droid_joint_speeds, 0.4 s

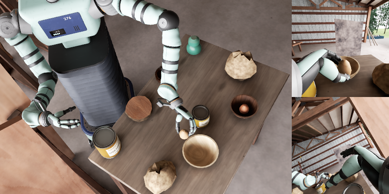R joints 36 -13 17 93 -135 87 160, 530 5 280, -19 97 -11, 92 22 32, 81, tips 13 -10 103, 18 89 104, 3 90 105. L joints 85 68 -123 86 7 -51 -152, 632 426 110, 69 -27 -68, -51 -84 -18, 36, tips 12 -13 104, 18 -62 105, 3 -62 105. Torso joints 235. Camera 1201 325 1318, -55 -2 -84, 17 97 -14

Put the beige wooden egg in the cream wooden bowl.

[0.00, 0.00, 0.00, 0.01, 0.00, 0.00, 0.00, 0.00, 0.000, 0.000, 0.000, 0.000, 0.000, 0.000, 0.000, 0.000, 0.000, -0.09, -0.51, -0.05, -1.04, 0.57, 0.42, -0.28, 0.73, 0.000, 0.000, 0.000, 0.000, 0.000, 0.000, 0.000, 0.000, 0.000, 0.000]
